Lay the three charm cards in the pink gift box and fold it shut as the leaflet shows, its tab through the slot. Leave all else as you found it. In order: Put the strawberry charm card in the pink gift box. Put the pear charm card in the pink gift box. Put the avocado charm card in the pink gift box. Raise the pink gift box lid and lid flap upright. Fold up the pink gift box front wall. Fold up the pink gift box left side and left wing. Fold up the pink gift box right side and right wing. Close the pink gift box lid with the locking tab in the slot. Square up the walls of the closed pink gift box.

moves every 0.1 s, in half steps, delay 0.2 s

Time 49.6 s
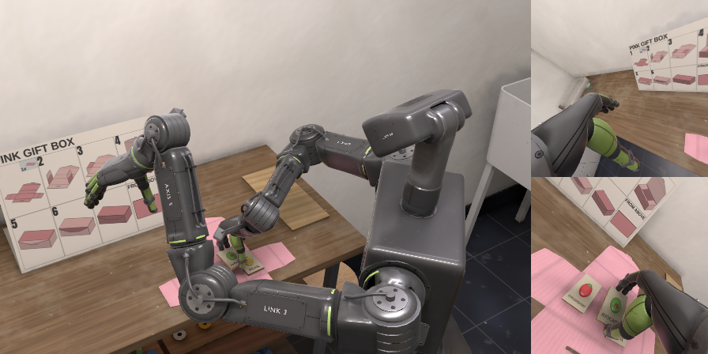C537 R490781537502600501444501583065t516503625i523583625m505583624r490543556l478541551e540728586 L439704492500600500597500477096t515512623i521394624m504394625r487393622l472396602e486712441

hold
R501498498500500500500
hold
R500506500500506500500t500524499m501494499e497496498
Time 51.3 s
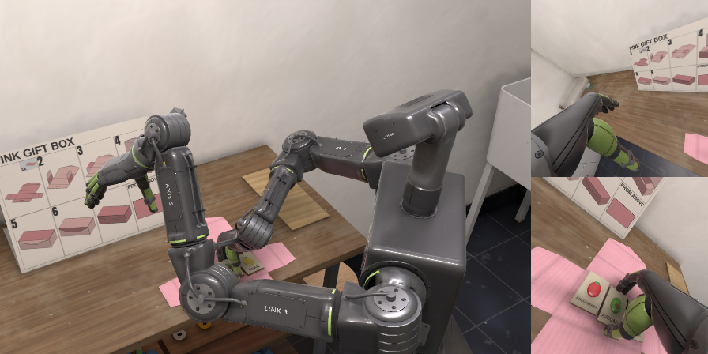C537 R489789536499600501454499589065t514503624i524582625m506584624r490543556l478541551e536729581 L439704492500600500597500477096t515512623i521394624m504394625r487393622l472396602e486712441

Rt500496500i500505500m500505500
R503496500t501491500i500513500m500513501r500499502l501499502
R503490500i500514500m500515501r500498506l500499503
R501476498t501499500i500515499m500513500r500499503l501497504e493476505
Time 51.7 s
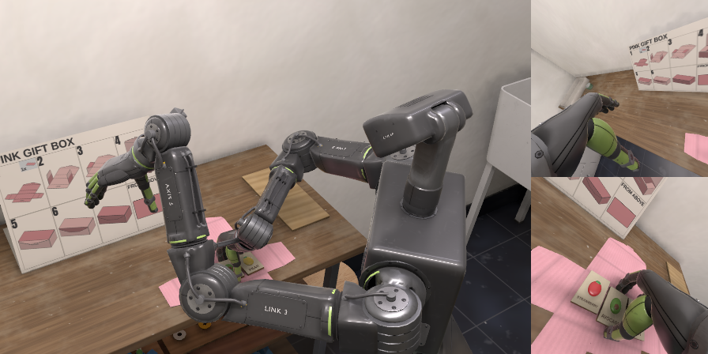C537 R489789536500600501454499589073t514499625i524586625m506587624r490543556l478541551e536729581 L439704492500600500597500477096t515512623i521394624m504394625r487393622l472396602e486712441

R501462498t501503500i500504500m500502500r500499505l501499505e488460506
R501448498500498500500i500498500m500497500r500499505e487446507
R502440497l500501503e485434506
R501446498l500500502e488438503
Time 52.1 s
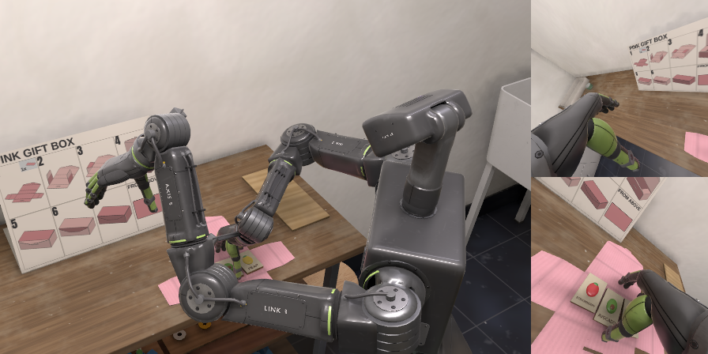C537 R490783536500600500454500589090t515496625i524600625m506600625r490541562l479539557e534725581 L439704492500600500597500477096t515512623i521394624m504394625r487393622l472396602e486712441

R501462498e491458498
R501478498r500499501
hold
hold
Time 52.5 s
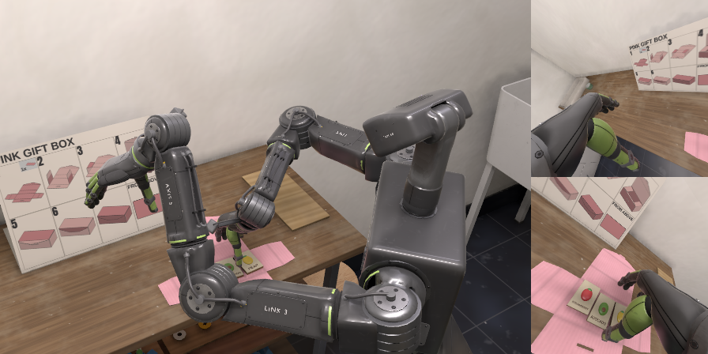C537 R490773536500600500454500589086t515496624i524597625m506598625r490541565l478539559e532713582 L439704492500600500597500477096t515512623i521394624m504394625r487393622l472396602e486712441

hold
B500501496
B500505487
B499509475
B499513464
